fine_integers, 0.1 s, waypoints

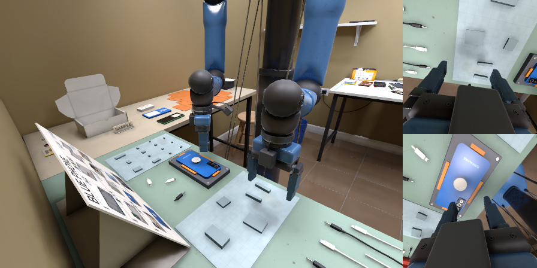R 401 0 895, 0 0 -100, -77 -64 0, 58. L 451 282 903, 1 0 -100, 0 -100 0, 94. Base. Camera 834 442 1252, -61 -64 -46, -70 71 -6
40096,-5,89486,28467,-13280,21,5805,45110,28200,90316,-31415,67,-99,9400,0,0,0

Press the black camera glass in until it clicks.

39333,-3973,91938,31225,-2998,-48,9400,45106,28256,90245,-31409,216,-27,9400,10,-19,-5
